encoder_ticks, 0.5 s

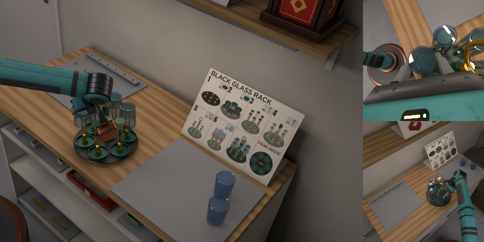R joints 58 -1 102 33 99 60, 432 -373 184, 29 54 -79, 88 -48 0, 61. Base. Camera -449 -1083 1064, 73 27 -63, 43 -90 11
2711,2032,3204,2420,3176,2728,61,0,0,2048

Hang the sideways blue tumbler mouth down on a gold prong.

2711,2036,3235,2416,3145,2709,51,0,0,2048
